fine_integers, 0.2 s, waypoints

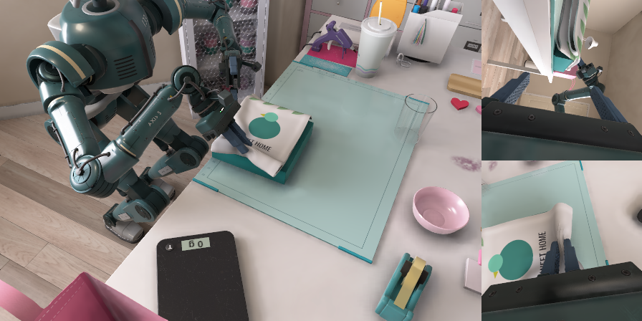R 562 -169 891, 70 3 -71, 1 -100 -3, 10. L 397 94 829, 50 -87 0, -1 -1 100, 110. Camera 839 -754 1551, -30 60 -74, 89 45 1
56159,-16937,89054,-28754,126,-11801,1017,39670,9442,82913,15379,4030,4210,11000

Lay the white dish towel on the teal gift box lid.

56157,-17448,88136,-29063,140,-11930,557,39694,9430,82931,15378,4032,4212,11000
